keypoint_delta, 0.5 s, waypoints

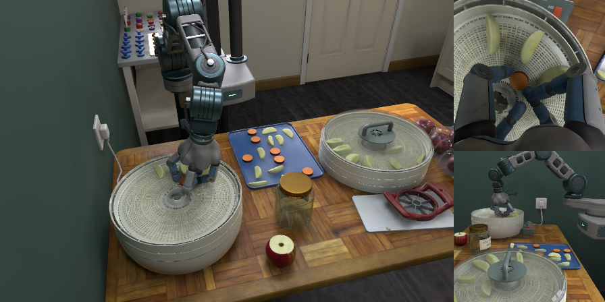R -118 647 716, -20 98 6, 94 21 -27, 31, tips 0 -53 158, 20 0 125, 0 -4 147, -21 0 125. Base. Camera 772, -3 60 80, 100 5 0

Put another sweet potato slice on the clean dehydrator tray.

R500500500491498503509502498t500491500i500500500m500500500r500500500 B500500500
